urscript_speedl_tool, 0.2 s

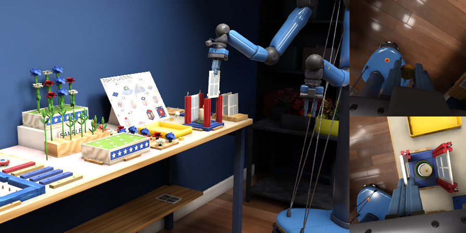R 211 284 2477, -19 95 -26, -81 0 59, 3. L 596 417 2043, -5 100 -4, -95 -3 31, 24. Base. Camera 1425, 0 21 98, 100 0 0

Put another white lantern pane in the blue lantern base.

speedl(in_tool([0.005, -0.002, 0.021, 0.00, -0.07, -0.02]), a=5) # right
rq_move(254) # right
speedl(in_tool([0.000, 0.000, 0.000, 0.00, 0.00, 0.00]), a=5) # left
rq_move(254) # left
set_base([0.000, 0.000, 0.00])
